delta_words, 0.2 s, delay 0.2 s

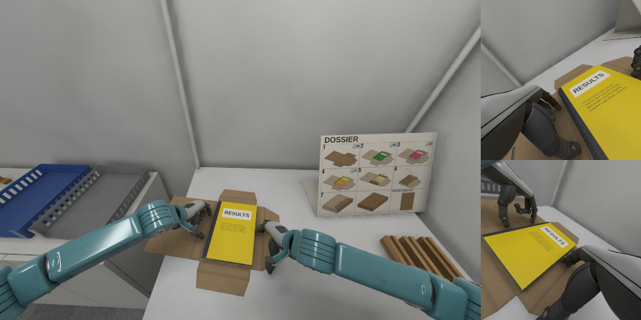R 76 549 235, -25 96 -8, -12 5 99, 96, tips 15 -15 122, 21 109 123, 4 109 124. L -121 554 318, 26 96 -5, -15 -1 -99, 47, tips 16 -4 123, 15 -89 124, 6 -43 74. Base. Camera 1422, 0 64 77, 100 0 0

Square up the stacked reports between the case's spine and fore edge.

R left 10 down 7 away 1 tipaway 0t500500500i500500500m500500500 L right 9 down 5 near 1 tipaway 0 close 1t497499500i500500501m500500500 B500500500
